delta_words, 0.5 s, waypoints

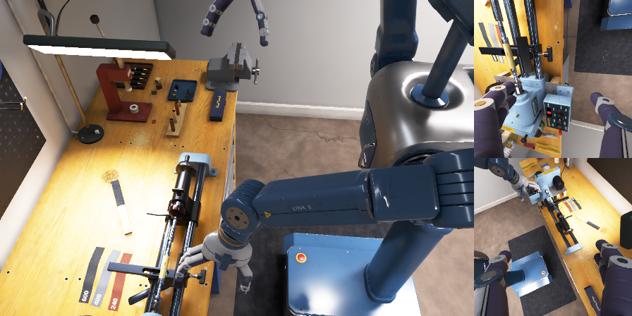R -5 467 779, -20 80 -57, -90 9 43, 126, tips 0 -75 146, 12 74 147, -12 74 147. L -50 744 306, -29 94 -15, 95 26 -18, 117, tips 0 68 146, 12 -66 147, -12 -66 147. Camera 1860, 0 76 65, 100 0 0

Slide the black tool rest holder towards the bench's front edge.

R left 1 down 1 tipaway 0 L left 23 down 24 away 25 tipnear 12 cw 42 tipleft 5 open 1t500500500i500500500m500500500
